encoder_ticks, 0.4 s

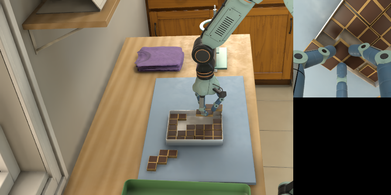R joints -2 19 119 -1 36 -14, 398 15 937, -3 -1 -100, 95 30 -3, 27, tips 0 -20 146, 19 10 146, -20 11 146. Torso joints 288. Base. Camera 201 1163 1868, 28 -76 -59, -96 -27 -12
2021,2269,3406,2034,2454,1885,27,0,-20,146,19,10,146,-20,11,146,288,0,0,2048

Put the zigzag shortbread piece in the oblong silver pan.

2007,2280,3403,2043,2446,1852,12,0,-14,143,9,5,142,-10,6,142,288,0,0,2048
